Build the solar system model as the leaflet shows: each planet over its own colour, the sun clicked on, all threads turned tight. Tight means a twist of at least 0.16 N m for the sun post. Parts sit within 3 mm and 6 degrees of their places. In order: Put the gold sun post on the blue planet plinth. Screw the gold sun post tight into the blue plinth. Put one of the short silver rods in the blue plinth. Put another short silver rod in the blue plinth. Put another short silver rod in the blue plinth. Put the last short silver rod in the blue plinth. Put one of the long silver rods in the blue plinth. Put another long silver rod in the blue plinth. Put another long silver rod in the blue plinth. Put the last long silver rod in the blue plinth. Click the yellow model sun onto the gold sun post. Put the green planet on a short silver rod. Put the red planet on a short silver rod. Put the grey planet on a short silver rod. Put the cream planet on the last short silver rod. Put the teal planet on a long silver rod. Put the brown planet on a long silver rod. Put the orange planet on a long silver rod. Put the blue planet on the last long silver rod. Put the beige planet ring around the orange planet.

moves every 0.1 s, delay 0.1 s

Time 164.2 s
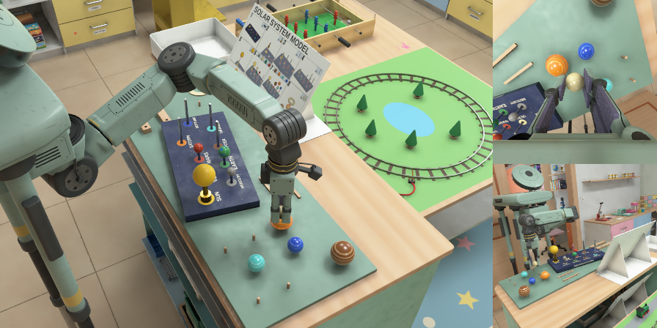C544 R512723445502600499493500400029e453670515

R462485540
R462486540
R463486539501500502500
R463486539
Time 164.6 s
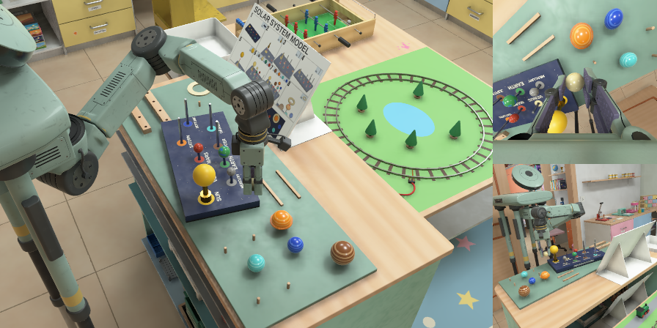C544 R498718460502600500493500400029e439668525

R463486540e455504524
R463486540
R462486541
R462487540
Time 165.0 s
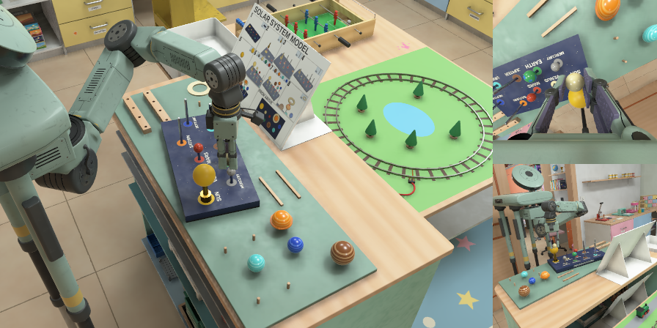C544 R483712476501600500493500400029e420669535

R464492539
R471505532
R478519524e462505506
R487533513e475504503
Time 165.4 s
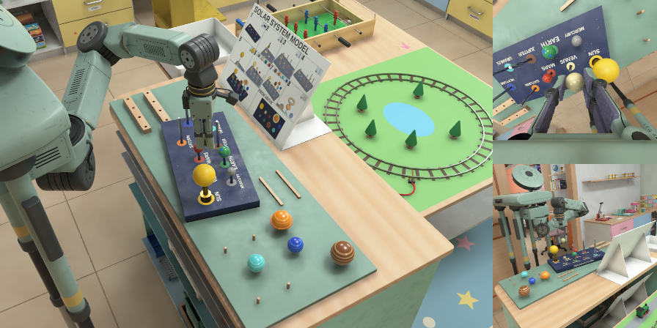C544 R469711491501600500493500400029e401673541

R494540506e487511504
R499540501
R500533500
R500518500
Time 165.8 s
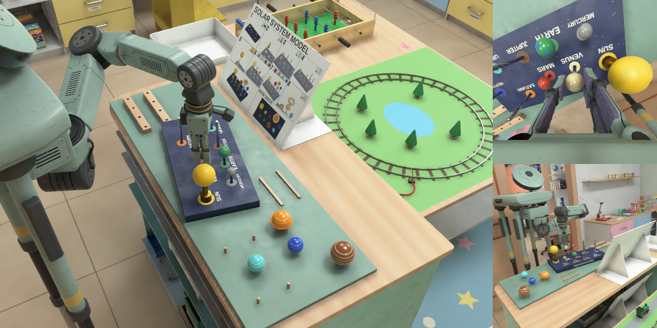C544 R467726493500600500493500400029e394678543

R500507500
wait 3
R500500500
R501501501
R501503501
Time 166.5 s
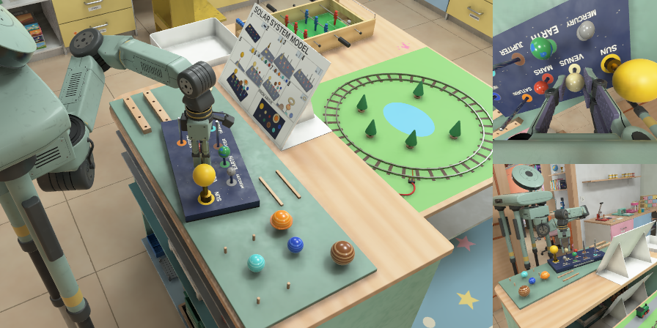C544 R467730493500600500493500400029e394680544

R501505501
R500506500
R500505500
R500505500
